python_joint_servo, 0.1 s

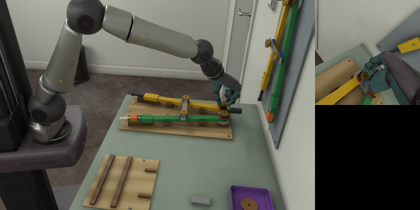R joints 16 31 20 83 -11 32 -1, 666 13 66, -1 0 -100, 99 11 -1, 15, tips 15 31 124, 24 62 126, 6 61 125, -10 40 59, -21 40 54. Torso joints 492. Base. Camera 335 -785 593, 9 83 -54, 99 -12 -1
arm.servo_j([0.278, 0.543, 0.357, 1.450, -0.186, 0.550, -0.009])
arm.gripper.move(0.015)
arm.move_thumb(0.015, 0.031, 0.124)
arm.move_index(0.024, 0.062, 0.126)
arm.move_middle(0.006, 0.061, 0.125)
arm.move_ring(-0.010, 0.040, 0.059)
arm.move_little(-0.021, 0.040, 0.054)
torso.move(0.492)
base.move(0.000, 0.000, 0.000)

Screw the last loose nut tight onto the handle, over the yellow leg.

arm.servo_j([-0.079, 0.515, -0.017, 1.451, -0.378, 0.603, 0.615])
arm.gripper.move(0.000)
arm.move_thumb(0.017, 0.046, 0.120)
arm.move_index(0.022, 0.053, 0.123)
arm.move_middle(0.006, 0.055, 0.122)
arm.move_ring(-0.010, 0.041, 0.058)
arm.move_little(-0.021, 0.041, 0.052)
